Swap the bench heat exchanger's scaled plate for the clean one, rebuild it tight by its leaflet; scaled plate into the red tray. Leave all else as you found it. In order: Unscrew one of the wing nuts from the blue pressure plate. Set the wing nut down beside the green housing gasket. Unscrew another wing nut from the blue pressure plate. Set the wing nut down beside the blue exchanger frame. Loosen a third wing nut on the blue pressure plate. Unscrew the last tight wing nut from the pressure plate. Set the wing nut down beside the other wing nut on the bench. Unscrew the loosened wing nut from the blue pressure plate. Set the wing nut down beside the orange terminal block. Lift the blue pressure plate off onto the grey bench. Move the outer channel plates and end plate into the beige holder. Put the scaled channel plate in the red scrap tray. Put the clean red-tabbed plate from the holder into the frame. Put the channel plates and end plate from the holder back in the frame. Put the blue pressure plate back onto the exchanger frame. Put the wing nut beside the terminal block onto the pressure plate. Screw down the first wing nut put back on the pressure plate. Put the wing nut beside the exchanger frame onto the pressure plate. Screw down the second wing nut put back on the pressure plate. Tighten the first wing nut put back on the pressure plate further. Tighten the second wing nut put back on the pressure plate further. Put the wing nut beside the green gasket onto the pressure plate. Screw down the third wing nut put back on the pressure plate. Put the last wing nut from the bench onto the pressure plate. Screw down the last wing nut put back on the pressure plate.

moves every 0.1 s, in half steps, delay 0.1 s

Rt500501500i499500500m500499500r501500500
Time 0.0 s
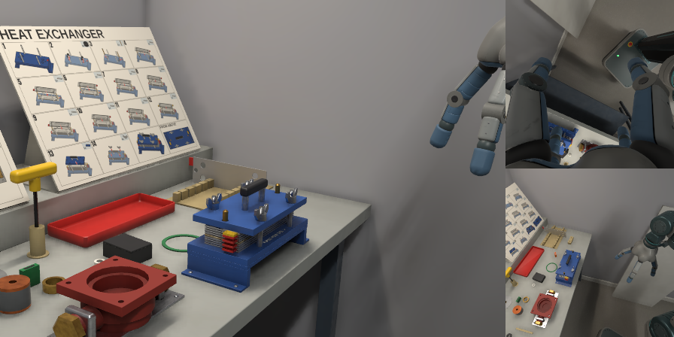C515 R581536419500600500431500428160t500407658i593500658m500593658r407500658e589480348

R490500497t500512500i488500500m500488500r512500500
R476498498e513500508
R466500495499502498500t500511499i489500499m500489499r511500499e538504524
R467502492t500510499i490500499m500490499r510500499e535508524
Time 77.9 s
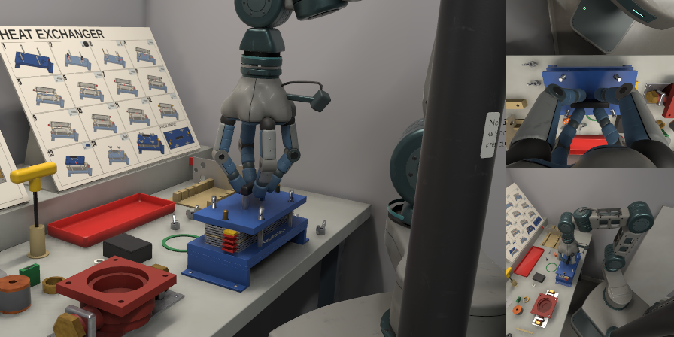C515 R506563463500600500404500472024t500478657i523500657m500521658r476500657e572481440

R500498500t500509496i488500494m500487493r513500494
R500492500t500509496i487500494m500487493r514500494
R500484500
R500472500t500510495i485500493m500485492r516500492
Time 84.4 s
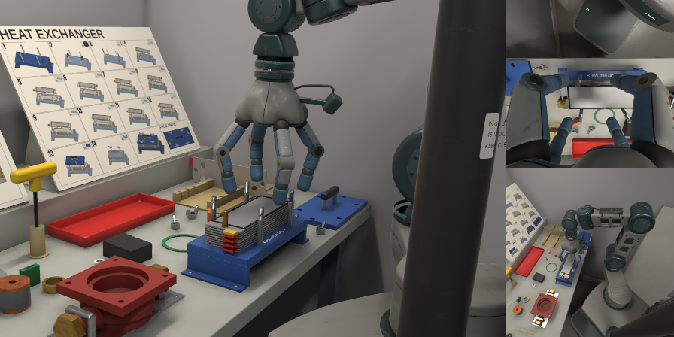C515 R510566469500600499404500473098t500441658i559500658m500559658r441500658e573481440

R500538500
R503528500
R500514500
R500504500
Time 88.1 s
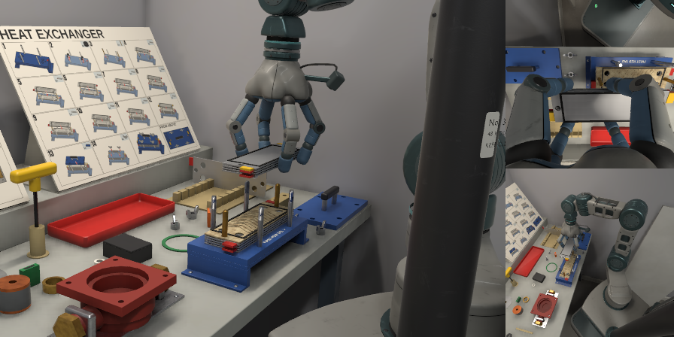C515 R514558491499600498404498472081t500450657i550500657m500551657r449500657e569480445

R521500593
R523500595
R523500595
R521508593
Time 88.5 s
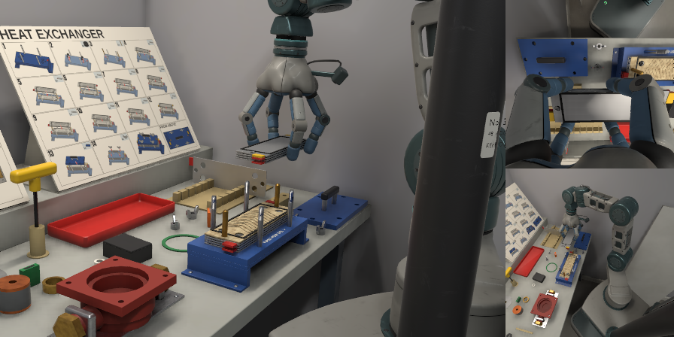C515 R519558512499600497404498472081t500450657i550500657m500551657r449500657e564483455

R519520587
R515546571
R509570550
R506584528
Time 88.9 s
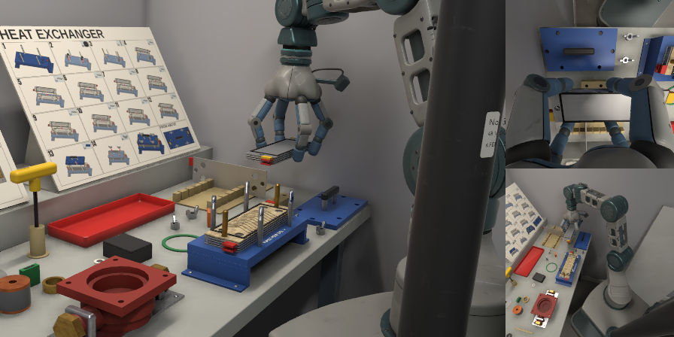C515 R522565528499600497404498472081t500450657i550500657m500551657r449500657e559487467

R504586512
R501574504
R499556498
R498536497
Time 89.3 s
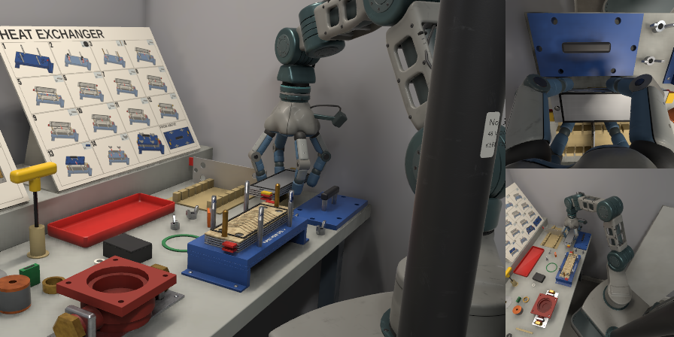C515 R523582531499600498404499472081t500450657i550500657m500551657r449500657e557491473

R499524498502500499500t500507499i488500498m499487498r513500498
R500512500t500502499i496500499m500496499r504500499
Rt500499500i501500500m500501500r499500500
Rt500497500i503500500m500503500r497500500
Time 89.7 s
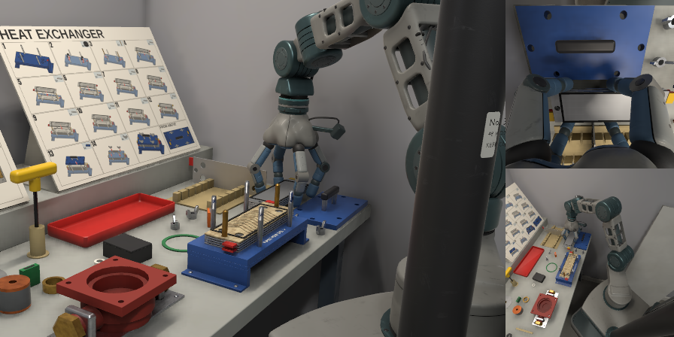C515 R523587531500600499404499472085t500449657i552500657m500552657r448500657e556492474

Rt500495500i505500500m500505500r495500500
Rt500492500i508500500m500508500r492500500
Rt500492500i507500500m500507500r493500500
Rt500493500i504500500m500504500r497500500
Rt500496501i501500500m500501500
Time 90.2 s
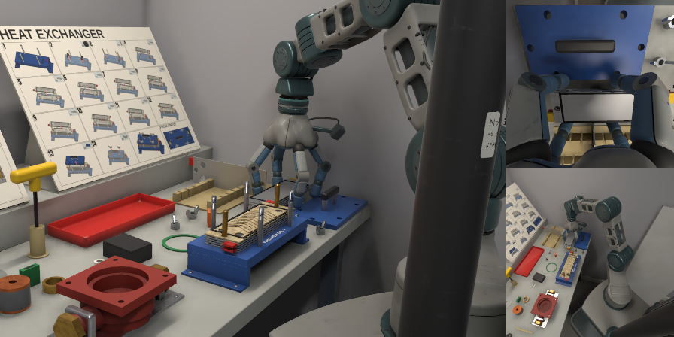C515 R523587531500600499404499472100t500440657i559500657m500559657r440500657e556492474

hold
Rt500501500m500499500
Rt500502500
hold
R499496498t500502500
R499474498t500502500
R499446498
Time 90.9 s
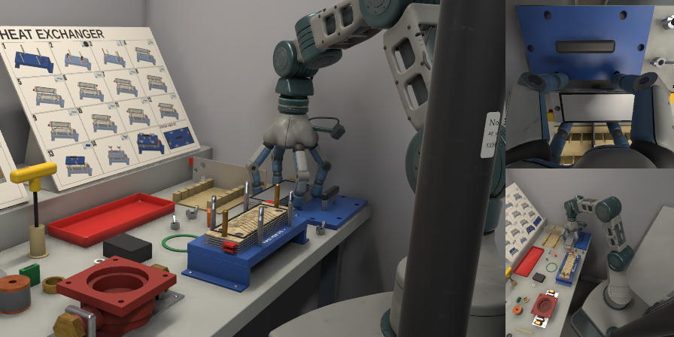C515 R523586531500600499404499472100t500440657i559500657m500559657r440500657e556492474

R498412494
R496394481
R489400451
R482422419
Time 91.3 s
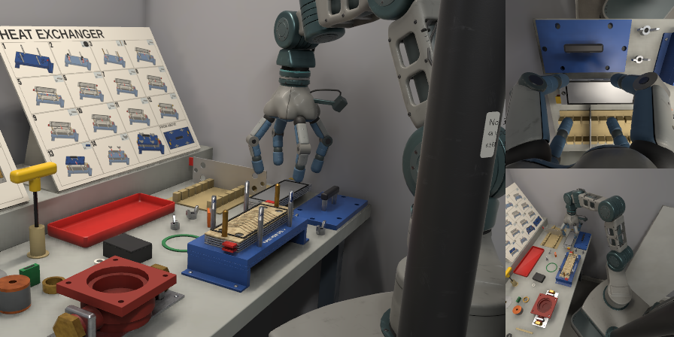C515 R522570529499600499404499472099t500441657i559500657m500559657r440500657e558488469

R474456390e530474426
R472484377
R471500372500500500500
R470502371
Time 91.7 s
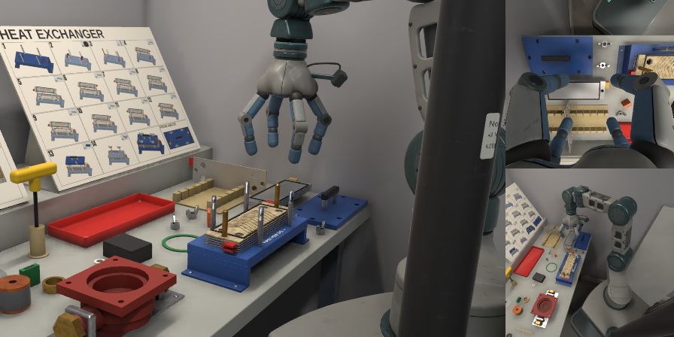C515 R518559509499600500404499472099t500441657i559500657m500559657r440500657e564483454

R469502369
R471504372
R474524387
R479544407
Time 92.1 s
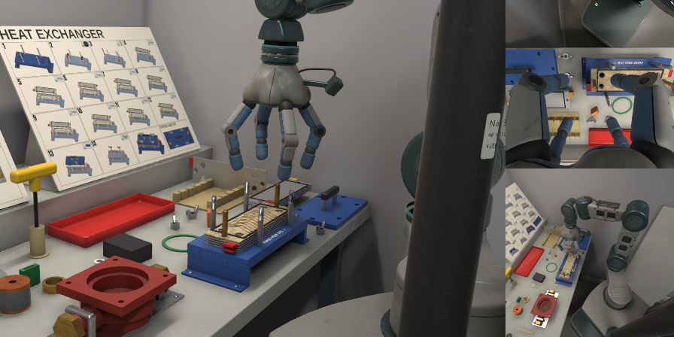C515 R512560482499600501404500472099t500441657i559500657m500559657r440500657e571480442

R487558445
R495562479
R500556497
R503546500
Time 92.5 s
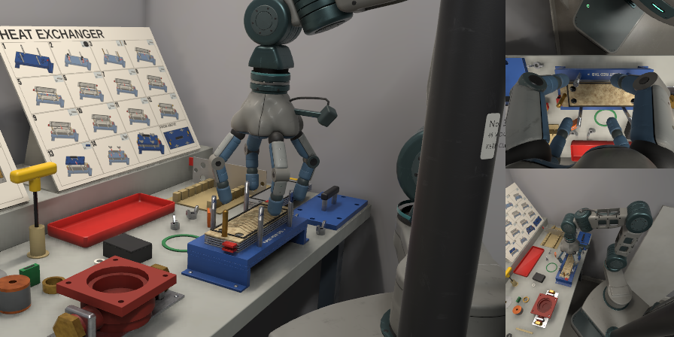C515 R509571469500600500404500472099t500441657i559500657m500559657r440500657e571480441

R502526499
hold
R500500500
hold
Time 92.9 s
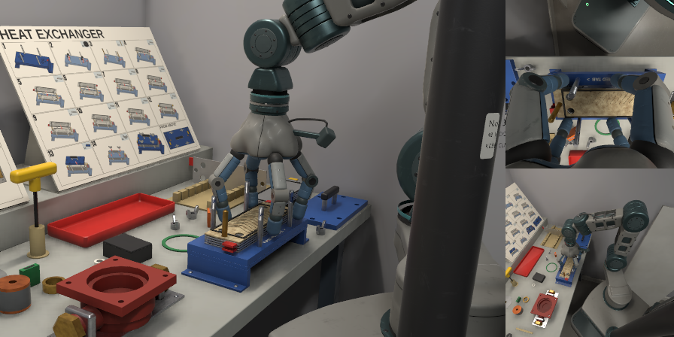C515 R509577469499600500404499472099t500441657i559500657m500559657r440500657e569480442

Rt500506500i494500500m500495500r506500500
Rt500510500i490500500r511500500
Rt500505500i495500500m500495500r505500500
Rt500505500i495500500m500495500r505500500
Rt500499500i496500500m500495500r499500500
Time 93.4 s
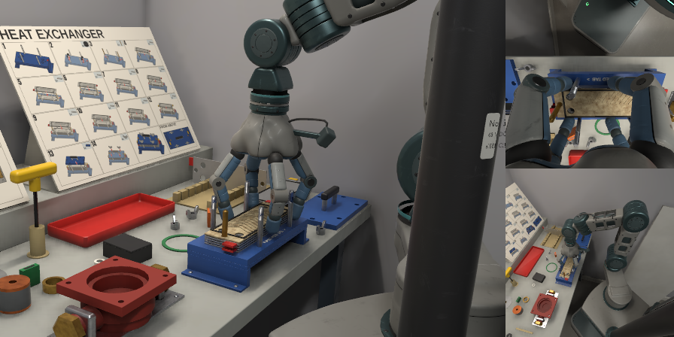C515 R509577469499600500404499472087t500448657i553500657m500554657r446500657e569480442

Rt500501500i499500500m500499500r501500500
Rt500510498i485500497m500485497r516500497
Rt500521495i471500492m500471492r532500492
Rt500526492i461500487m500461487r540500487
R500496500t500522494i467500490m500466490r535500490
R500492500t500518496i472500492m500472493r529500492
R500486500t500514497i477500494m500476494r525500494
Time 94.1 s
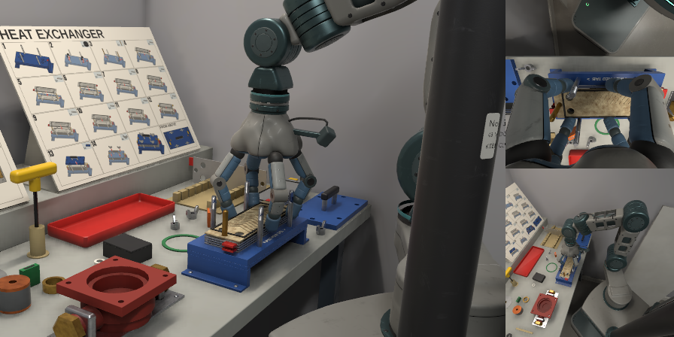C515 R509576469499600500404499472080t500452656i549500657m500551657r449500657e569480442

R500482500t500512498i480500495m500479496r522500495
R500486500t500511498i482500496m500481496r520500496
Ri483500497m500482497r518500497
Rt500510499i484500497m500483497
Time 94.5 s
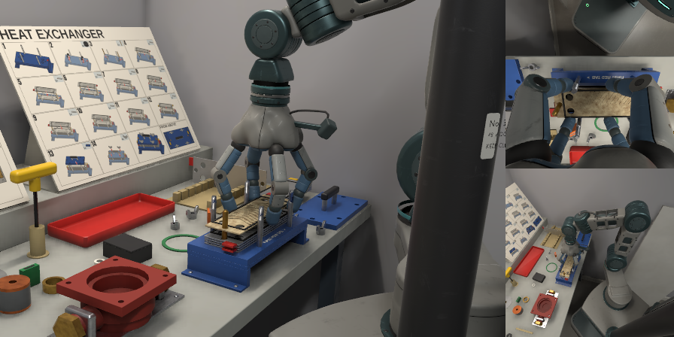C515 R510573469499600500404499472081t500451657i549500657m500551657r449500657e570480442

hold
R500496500r518500497
R500482500t500510498i484500497m499484497r517500497
R500466500i485500497m499484497
R500454500t500509498m499485497r516500497
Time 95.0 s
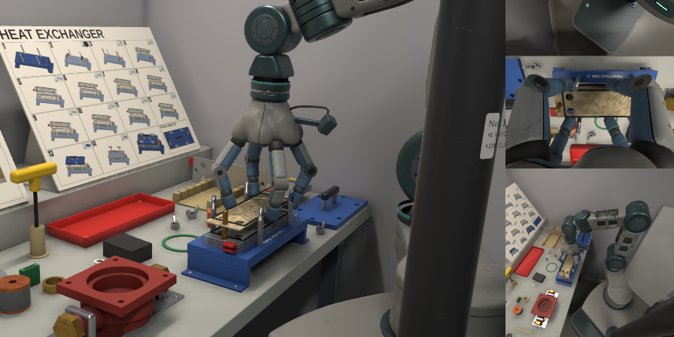C515 R509571469499600500404499472082t500451657i550500657m500551657r449500657e571480441

R494448502m499485497
R469448515501500502500
R437456529504500505500
R411474541505502506500t500510498i484500497m499484497r517500496
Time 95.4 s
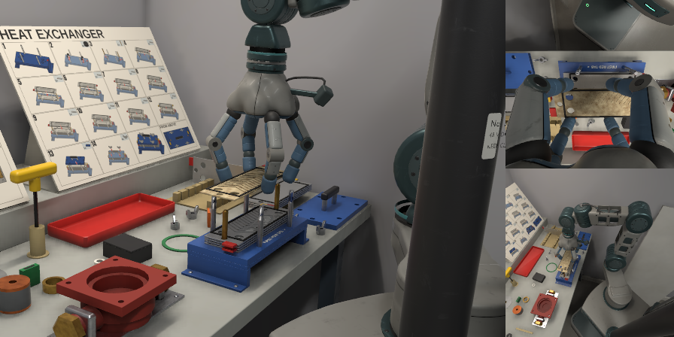C515 R505560471498600500404498472082t500451657i550500657m500551657r449500657e571481441

R400490546506502508500
R395500550507502510500
R394502548507502510500
R394500548507502510500
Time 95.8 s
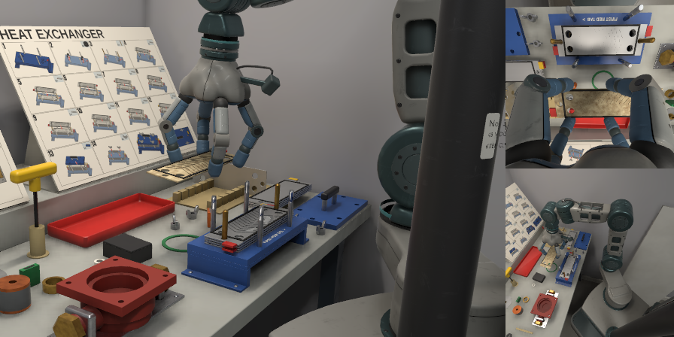C515 R484558481493600504404494473082t500451657i550500657m500551657r449500657e555481446

R394500548504502509500
R395502550505502511500
R397510549507502510500
R411536541507500510500
